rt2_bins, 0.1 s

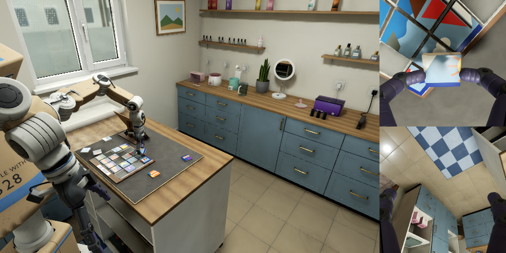R 439 -133 1249, 27 11 -96, -39 92 0, 126, tips 0 -74 146, 0 74 147. L 187 619 898, 0 0 -100, -17 99 0, 42, tips 0 29 131, 0 -30 131. Base. Camera 703 -439 1675, -18 86 -47, 98 20 0

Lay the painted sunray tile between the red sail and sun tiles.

0 128 128 128 128 128 128 0 128 128 128 128 128 128 113 135 127 128 128 162 199 128 128 128 128 128 128 128 128 128
